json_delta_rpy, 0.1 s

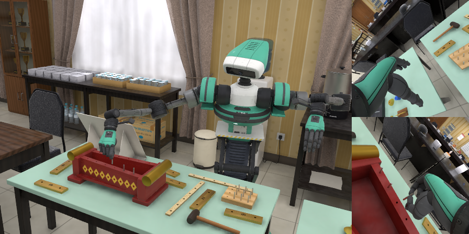R 555 -603 185, 5 2 -100, 98 19 5, 0, tips 17 37 105, 19 53 108, 6 45 64, -10 42 57, -22 41 52. L 437 300 320, 0 0 -100, -97 24 0, 96, tips 15 12 123, 21 -106 124, 4 -106 125, -13 -107 122, -28 -104 102. Base. Camera 1902 -36 867, -94 -18 -30, -20 98 4

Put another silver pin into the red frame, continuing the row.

{"right": {"position": {"x": -1.7, "y": 0.7, "z": -1.0}, "rotation": {"roll": 0.3, "pitch": -0.6, "yaw": 0.0}}}
